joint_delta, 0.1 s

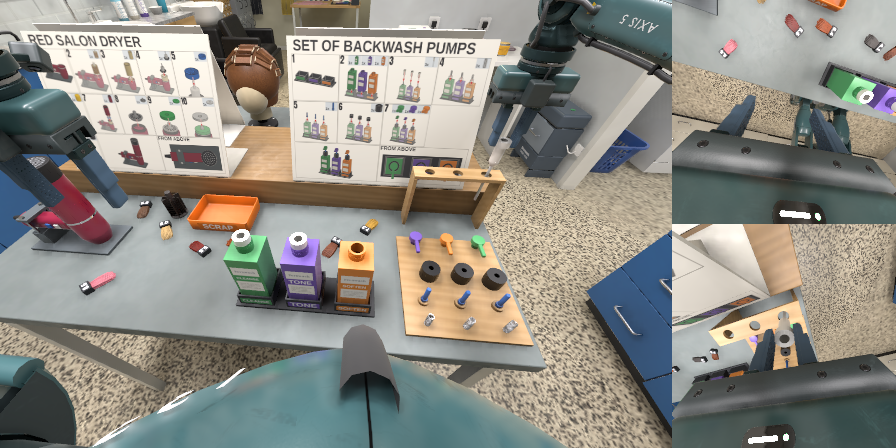R joints 107 30 -101 52 -78 98 -153, 601 -278 222, 0 -1 -100, -10 -100 1, 26. L joints 123 79 -95 120 -70 110 -133, 331 351 257, 1 0 -100, 6 -100 0, 76. Torso joints 344. Base. Head 5 46. Camera 109 7 465, 69 6 -72, 9 -100 0

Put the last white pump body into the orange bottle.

R536470508443502551476486 B500500500
